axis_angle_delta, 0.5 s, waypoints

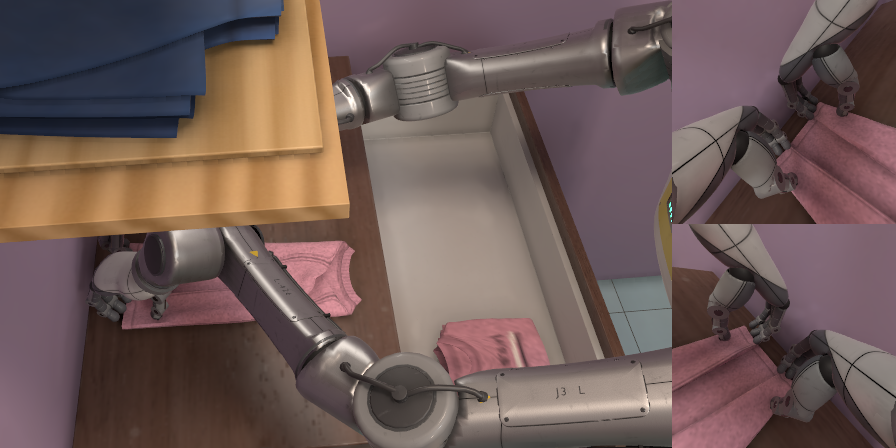R 848 -118 206, 0 4 -100, 88 47 2, 36, tips 14 25 134, 25 77 135, 7 77 135, -11 77 132. L 837 -15 206, 0 -3 -100, -96 27 -1, 36, tips 14 -24 134, 25 -77 135, 7 -77 135, -11 -77 132. Base. Camera 532 589 1150, 2 -63 -77, -100 -5 1

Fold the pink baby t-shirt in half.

right position: 0.0 0.0 0.1; gripper: 3.6; thumb: 0.0 0.0 0.0; index: 0.0 0.0 0.0
left position: -0.1 0.1 0.1; gripper: 3.7; thumb: 0.0 0.0 0.0; index: 0.0 0.0 0.0; middle: 0.0 0.0 0.0; ring: 0.0 0.0 0.0
base: 0.0 0.0 0.0
